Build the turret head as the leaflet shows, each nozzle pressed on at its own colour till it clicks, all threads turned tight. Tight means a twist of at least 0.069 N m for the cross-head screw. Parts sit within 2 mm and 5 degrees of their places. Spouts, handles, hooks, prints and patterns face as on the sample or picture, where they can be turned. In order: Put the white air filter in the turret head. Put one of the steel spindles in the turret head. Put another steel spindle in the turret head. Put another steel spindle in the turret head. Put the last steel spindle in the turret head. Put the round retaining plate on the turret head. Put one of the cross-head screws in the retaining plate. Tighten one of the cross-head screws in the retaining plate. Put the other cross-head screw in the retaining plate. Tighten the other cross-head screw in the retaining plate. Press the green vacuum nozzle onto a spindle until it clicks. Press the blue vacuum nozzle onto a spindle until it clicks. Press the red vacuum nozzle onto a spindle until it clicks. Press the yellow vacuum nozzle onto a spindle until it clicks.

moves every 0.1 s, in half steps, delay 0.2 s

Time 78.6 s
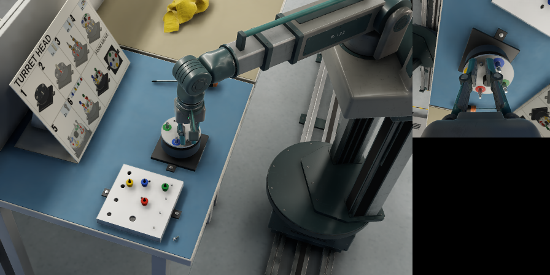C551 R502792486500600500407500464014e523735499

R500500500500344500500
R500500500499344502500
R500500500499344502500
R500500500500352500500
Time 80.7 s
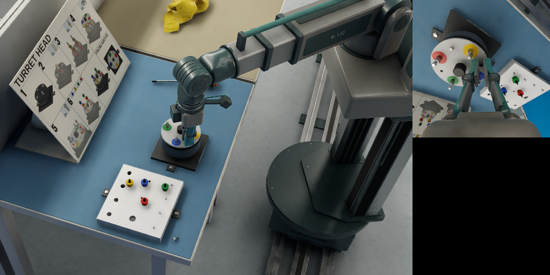C551 R502792486500600500518500402007e524736499

R500500500500654500500
R500500500500656500500
R499500502500656500500
R499500502501656498500
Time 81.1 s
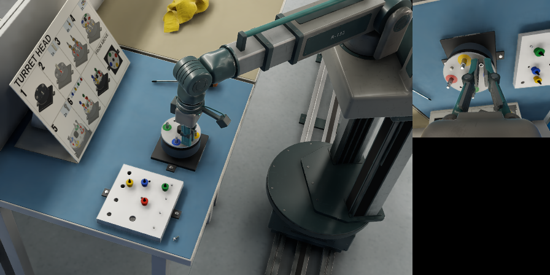C551 R502792486500600500442500418007e524736499

R499500502501656498500
R500500500500656500500
R500500500500656500500
R500500500500656500500
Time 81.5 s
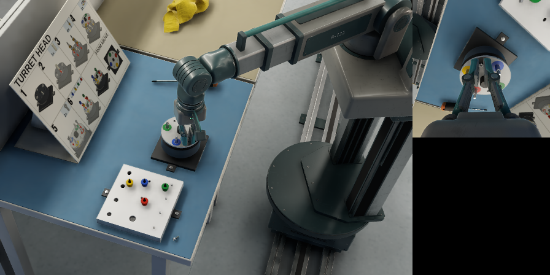C551 R502792486500600500401500488007e524736499

R499500502500656500500
R499500502500656500500
R499498502500656500500
R499498502500658500500
